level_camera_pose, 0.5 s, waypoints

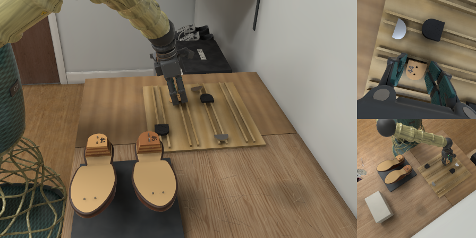R 17 618 1023, 26 97 5, 12 2 -99, 55. Base. Camera 655, 2 58 82, 100 -3 0
R504655506526597505512502401055 B500500500

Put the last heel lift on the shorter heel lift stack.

R504655506526597505512502401033
